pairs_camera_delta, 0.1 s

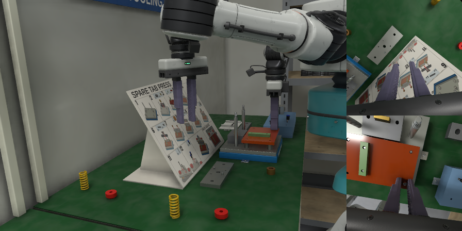R 363 36 1087, 6 97 22, 37 -22 90, 15. L 36 7 851, 6 97 22, -89 15 -43, 26. Base. Camera 370, -6 -97 -22

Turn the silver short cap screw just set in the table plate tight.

R: position x=+0 y=-1 z=+0 rotation rx=-2.0 ry=-26.8 rz=-6.1 | L: position x=+0 y=+0 z=+0 | base forward=+0 left=+0 turn_left=+0.0
